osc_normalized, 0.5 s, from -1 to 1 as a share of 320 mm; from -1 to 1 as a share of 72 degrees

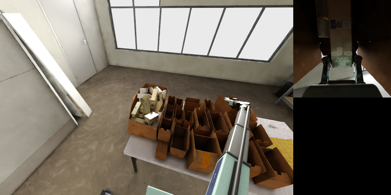R 1122 -419 203, 86 24 -44, -26 97 0, 42. Base. Camera 37 193 974, 74 21 -64, 27 -96 0

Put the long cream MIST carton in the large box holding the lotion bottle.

[0.001, -0.002, -0.019, 0.000, 0.000, 0.000, 0.35, 0.000, 0.000, 0.000]
